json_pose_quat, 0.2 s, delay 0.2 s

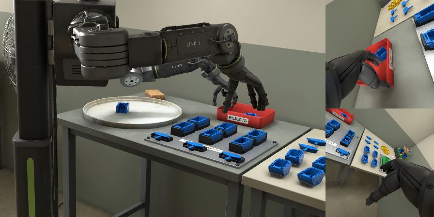R 449 -310 252, 0 0 -100, 91 42 0, 81, tips 13 -10 103, 18 89 104, 3 90 105, -11 90 102, -24 88 86. L 568 376 76, 1 0 -100, -99 16 -1, 58, tips 13 -4 105, 20 -74 105, 5 -75 105, -9 -33 55, -18 -33 50. Base. Camera 144 -1395 553, 10 96 -27, 100 -9 4
{"right": {"position": [0.449, -0.310, 0.252], "rotation": [0.001, 0.539, 0.842, 0.002], "gripper": 0.081, "thumb": [0.013, -0.010, 0.103], "index": [0.018, 0.089, 0.104], "middle": [0.003, 0.090, 0.105], "ring": [-0.011, 0.090, 0.102], "little": [-0.024, 0.088, 0.086]}, "left": {"position": [0.568, 0.376, 0.076], "rotation": [0.003, -0.647, 0.762, -0.004], "gripper": 0.058, "thumb": [0.013, -0.004, 0.105], "index": [0.020, -0.074, 0.105], "middle": [0.005, -0.075, 0.105], "ring": [-0.009, -0.033, 0.055], "little": [-0.018, -0.033, 0.050]}, "base": [0.000, 0.000, 0.000]}

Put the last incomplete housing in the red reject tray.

{"left": {"position": [0.441, 0.408, 0.075], "rotation": [0.000, -0.644, 0.765, -0.001], "middle": [0.005, -0.075, 0.106], "little": [-0.018, -0.033, 0.049]}}
